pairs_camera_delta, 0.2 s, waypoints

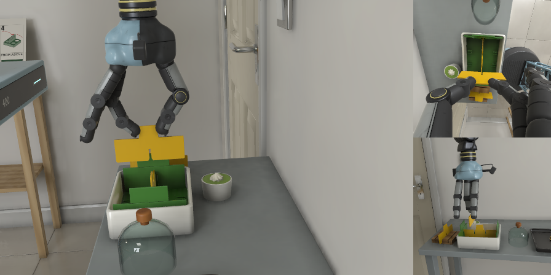R -101 -24 791, 4 95 32, -100 6 -5, 25, tips 0 -25 176, 30 98 176, 0 22 178, -30 101 174. Camera 384, -4 -95 -32

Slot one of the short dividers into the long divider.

position x=+1 y=+19 z=+6 rotation rx=+0.1 ry=+0.3 rz=-0.1 grip=-15 thumb thumb_x=+0 thumb_y=+10 thumb_z=-3 index index_x=+0 index_y=+0 index_z=+0 middle middle_x=+0 middle_y=-13 middle_z=-5 ring ring_x=+0 ring_y=+0 ring_z=+0
